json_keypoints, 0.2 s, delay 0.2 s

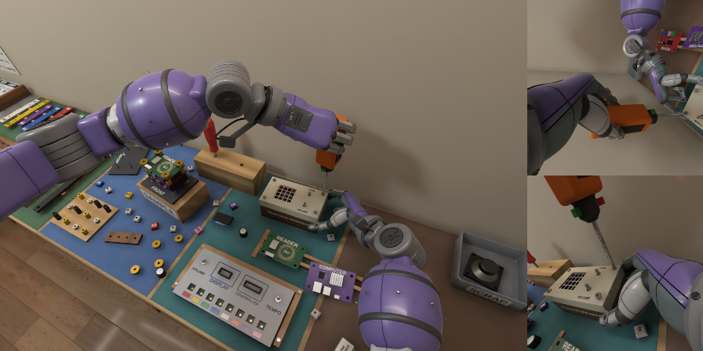R 592 -84 38, -9 80 -59, 99 11 0, 74, tips 15 5 124, 23 93 126, 6 93 126, -11 43 55. L 614 -83 246, 70 -17 -69, 21 98 -3, 36, tips 10 -24 127, 22 -74 128, 2 -75 131, -17 -76 125. Base. Camera 182 -197 630, 58 36 -74, 45 -89 -7
{"right": {"points": [602.7, -180.8, 108.1, 545.9, -89.3, 37.4, 639.0, -79.2, 37.7], "thumb": [15.0, 4.5, 124.3], "index": [23.5, 93.4, 125.6], "middle": [6.0, 92.9, 125.7], "ring": [-10.7, 42.8, 55.4]}, "left": {"points": [530.4, -62.7, 329.3, 620.3, -56.2, 245.3, 608.5, -110.8, 247.0], "thumb": [9.7, -23.9, 126.9], "index": [22.1, -74.5, 128.4], "middle": [2.0, -75.1, 130.8], "ring": [-17.5, -75.6, 125.5]}, "base": [0.0, 0.0, 0.000]}

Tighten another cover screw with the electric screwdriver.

{"right": {"points": [603.0, -180.8, 108.2, 553.4, -88.6, 37.6, 632.0, -80.0, 37.9], "thumb": [18.5, 50.1, 114.4], "index": [21.6, 66.7, 124.6], "middle": [5.5, 68.0, 121.6], "ring": [-10.8, 42.8, 55.3]}, "left": {"points": [531.2, -62.4, 323.3, 618.7, -62.5, 238.7, 610.2, -102.1, 239.6], "thumb": [7.7, -65.0, 112.0], "index": [22.0, -62.4, 127.6], "middle": [3.9, -60.2, 127.1], "ring": [-14.0, -58.0, 121.5]}, "base": [0.0, 0.1, 0.000]}
